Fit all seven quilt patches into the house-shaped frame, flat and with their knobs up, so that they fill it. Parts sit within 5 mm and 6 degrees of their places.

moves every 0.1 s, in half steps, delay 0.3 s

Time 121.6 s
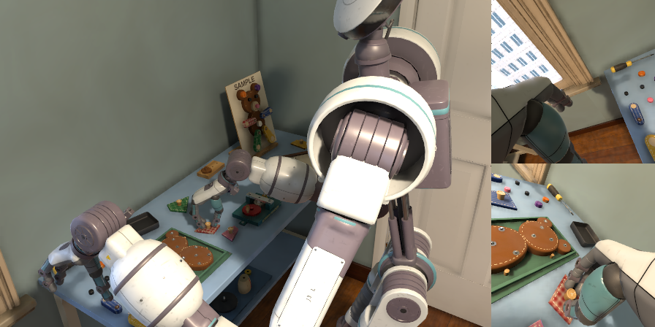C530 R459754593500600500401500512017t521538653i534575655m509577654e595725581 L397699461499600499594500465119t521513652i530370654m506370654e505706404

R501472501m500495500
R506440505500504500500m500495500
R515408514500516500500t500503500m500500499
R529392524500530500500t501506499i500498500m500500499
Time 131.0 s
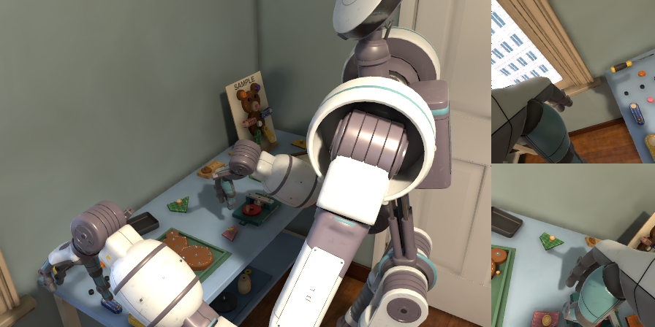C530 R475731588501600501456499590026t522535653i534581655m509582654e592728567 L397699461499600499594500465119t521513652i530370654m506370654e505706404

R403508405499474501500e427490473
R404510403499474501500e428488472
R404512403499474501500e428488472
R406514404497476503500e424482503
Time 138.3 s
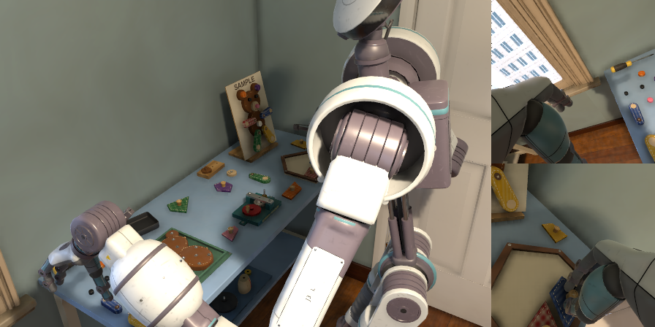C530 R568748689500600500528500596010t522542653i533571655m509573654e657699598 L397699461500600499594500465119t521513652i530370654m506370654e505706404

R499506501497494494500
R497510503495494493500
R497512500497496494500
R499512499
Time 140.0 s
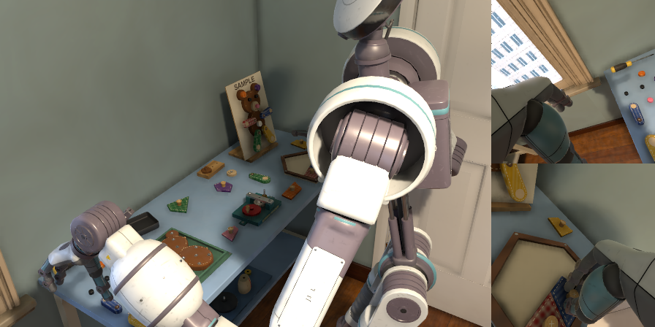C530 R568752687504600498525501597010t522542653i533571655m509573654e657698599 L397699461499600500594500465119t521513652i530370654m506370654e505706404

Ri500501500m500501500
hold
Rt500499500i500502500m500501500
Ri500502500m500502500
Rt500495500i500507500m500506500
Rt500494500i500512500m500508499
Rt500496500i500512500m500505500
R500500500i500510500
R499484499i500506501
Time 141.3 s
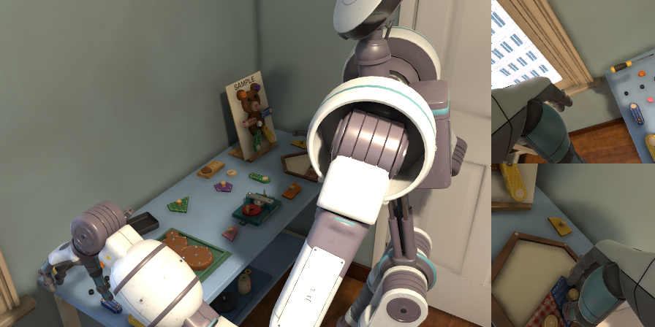C530 R568751687504600498525501597029t521534653i533586654m509582654e657698599 L397699461499600499594500465119t521513652i530370654m506370654e505706404

R407454436502448504500e510476528
R394482426500444506500e500482530
R390494425499442504500e490484537
R388500424500442503500e482486543
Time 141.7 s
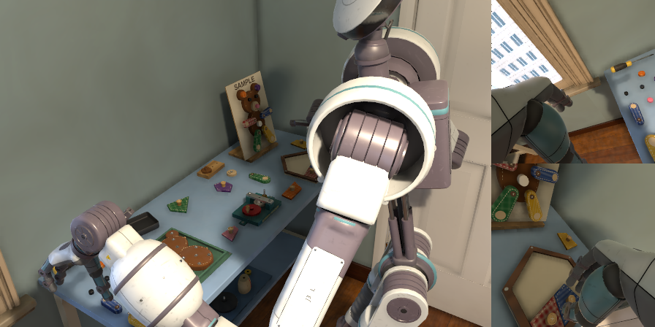C530 R559736681502600499508500600027t521534653i533582655m509582654e660693603 L397699461499600499594500465119t521513652i530370654m506370654e505706404

R384498425500442503500e468486552
R384502428499442501500e457486561
R379502437497442503500e445486569
R375504447496444502500e431484575
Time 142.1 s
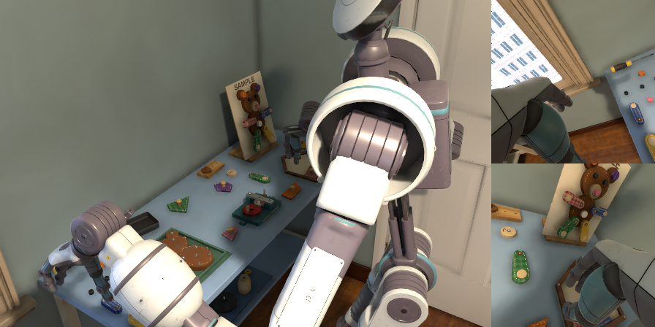C530 R537734666500600501469499595027t521534653i533581655m509582654e657690611 L397699461499600499594500465119t521513652i530370654m506370654e505706404

R368500460497444503500
R369498471499442501500
R372504479499444501500
R371500486497446503500e394508541
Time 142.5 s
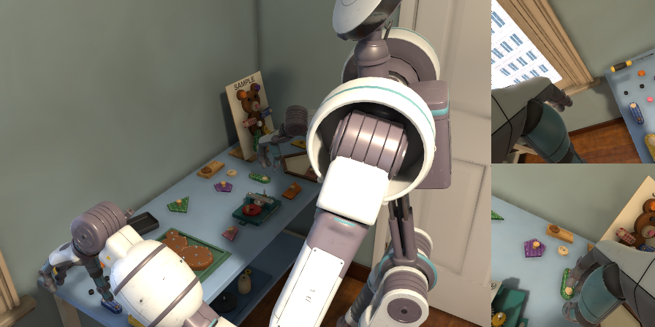C530 R513734653501600500434500575027t521534653i533581655m509582654e646687625 L397700461500600499594500465119t521513652i530370654m506370654e505706404

R371500486497446503500e387528518
R369500485497444503500e380522517
R368498487499446504500
R367498488499446504500
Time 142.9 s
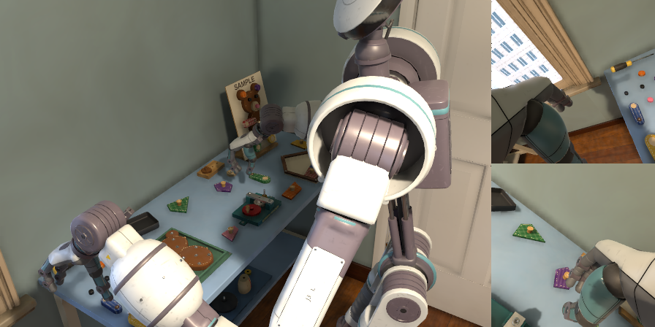C530 R487734648501600500410501545027t521534653i533581655m509582654e625685638 L397699461499600499594500465119t521513652i530370654m506370654e505706404

R366504485499444501500
R365508487499444501500
R372514488500448503500
R385524489500454503500
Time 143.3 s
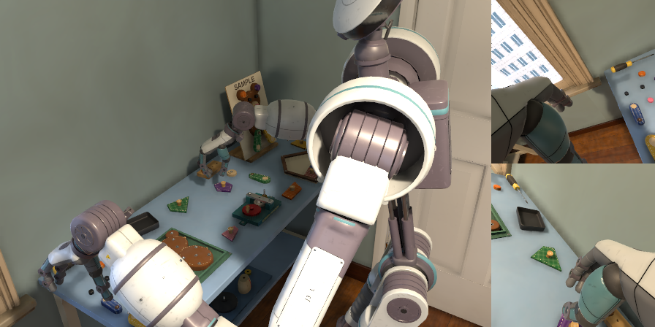C530 R461734645501600500400501508027t521534653i533581655m509582654e600688642 L397699461499600499594500465119t521513652i530370654m506370654e505706404

R408530491500464503500
R433526493500478503500
R467516497501490501500
R490504499
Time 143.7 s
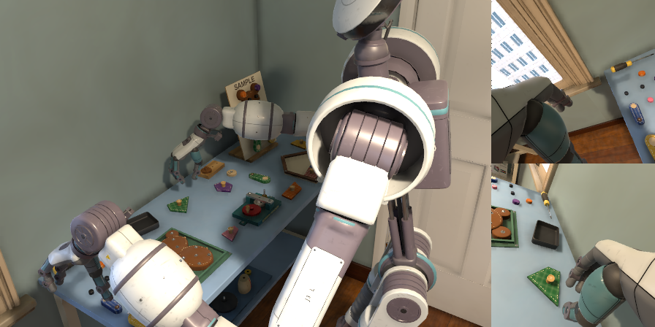C530 R435737643501600499404501471027t521534653i533581655m509582654e571687640 L397699461500600499594500465119t521513652i530370654m506370654e505706404

hold
hold
R507514471
R513530444
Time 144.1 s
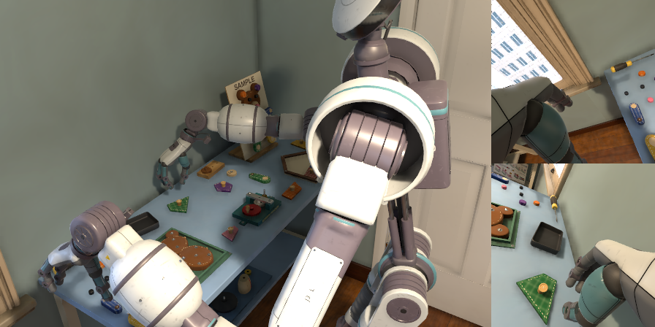C530 R426740642500600500408500461027t521534653i533581655m509582654e560686637 L397699461500600499594500465119t521513652i530370654m506370654e505706404

R517546437
R511546453
R507544471
R504538487
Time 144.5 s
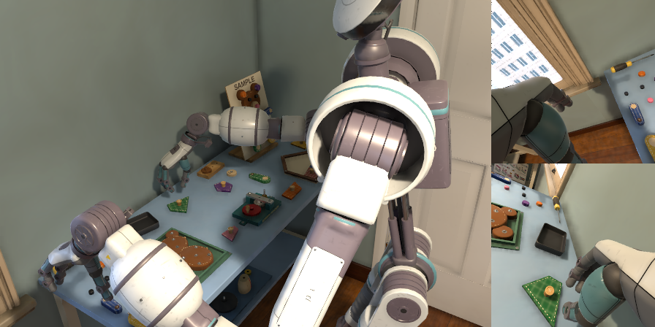C530 R428744636500600500408500461027t521534653i533581655m509582654e562689636 L397699461500600499594500465119t521513652i530370654m506370654e505706404

R500522497
hold
hold
hold
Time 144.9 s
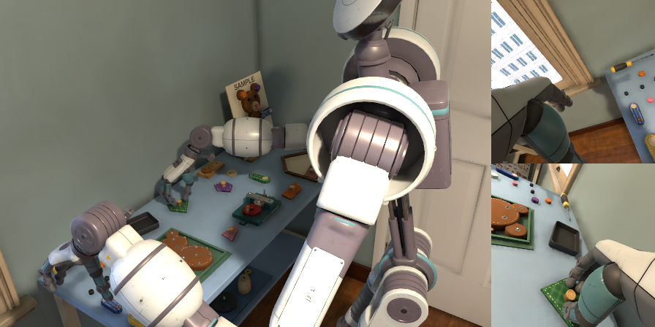C530 R430752630500600500408500461027t521534653i533581655m509582654e564693633 L397699461499600500594500465119t521513652i530370654m506370654e505706404

Ri500498500m500498500
R499500499t500503501i500494500m500495500
hold
Rt500504500i500494500m500495500
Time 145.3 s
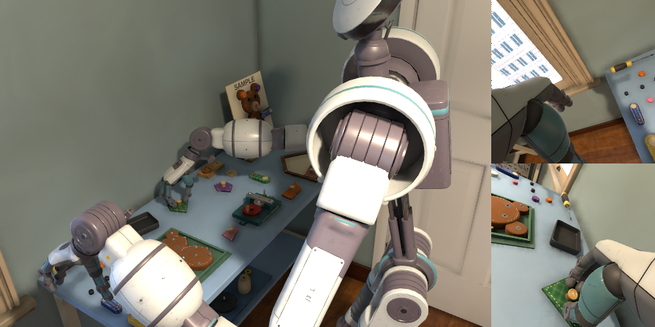C530 R429753629500600500408500461027t521534653i533581655m509582654e564693632 L397699461499600500594500465119t521513652i530370654m506370654e505706404

R500498500t500506500i500494500m500495500
Rt500506500i500494500m500495500
Rt500505500i500494500m500495500
R501496501t500503499i500498499m500499499
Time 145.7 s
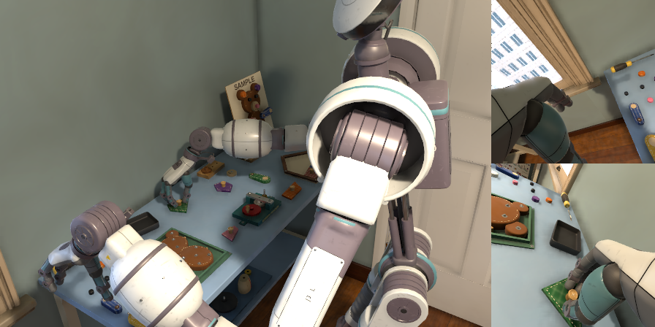C530 R429753629500600500408500461018t522537654i533575655m509576654e564693632 L397699461499600499594500465119t521513652i530370654m506370654e505706404

R503472503t500507497i499497498m499498498
R510444507500504500500t501510497i499496498m499497498
R532420516500522500500t501510497m499496498
R559418528500540500500i499495498m500495498
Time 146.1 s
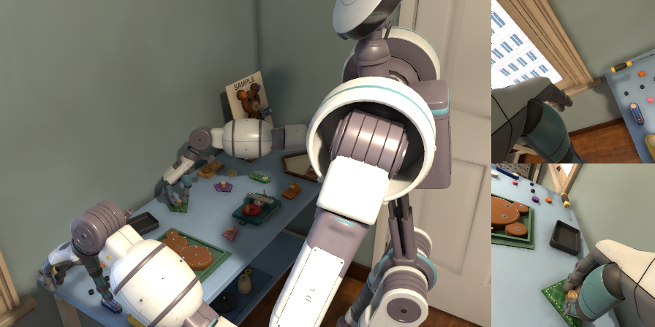C530 R429753629500600500408500461012t521540654i534571656m509573655e564693632 L397699461499600499594500465119t521513652i530370654m506370654e505706404

R588438543499554501500e606498524
R607464555499562501500
R615490561499564499500
R617496562499564499500
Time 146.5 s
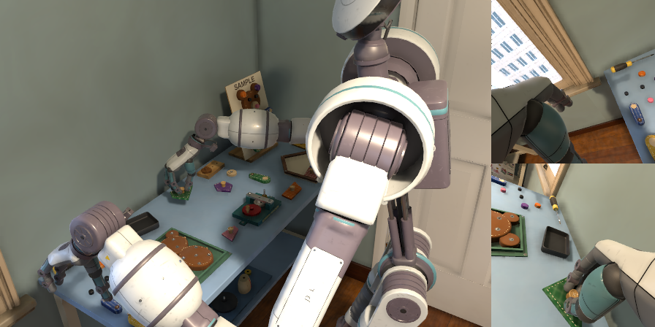C530 R435739632500600500403500475009t521542653i534570655m509573654e573690638 L397700461500600500594500465119t521513652i530370654m506370654e505706404

R617500562499566499500
R618504561501566499500
R617502562501564499500e594514467
R618504563500564497500e585516461
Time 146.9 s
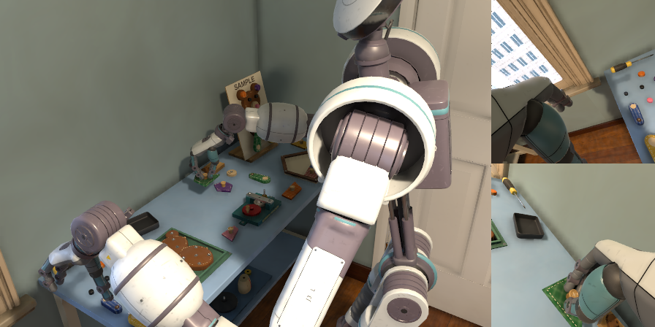C530 R458734644499600499402499519009t521542653i534570654m509573654e598690640 L397699461499600500594501465119t521513652i530370654m506370654e505706404

R618504563500566497500e576516459
R618504563501566496500
R617504565501566496500
R616506566501566496500
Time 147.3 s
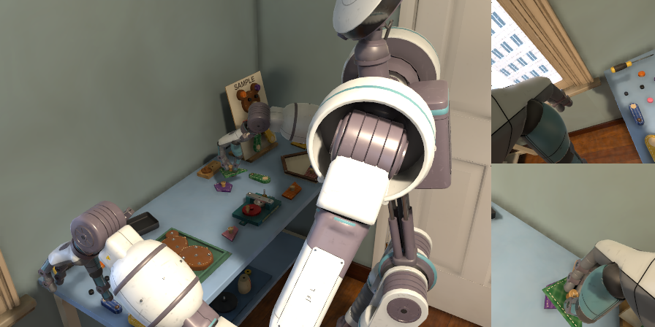C530 R481733657498600499420499560009t521542653i534570654m509573654e618692634 L397699461499600500594500465119t521513652i530370654m506370654e505706404

R616506569501566496500
R613504572500566497500
R610504575500566497500e520516467
R610506578501564496500
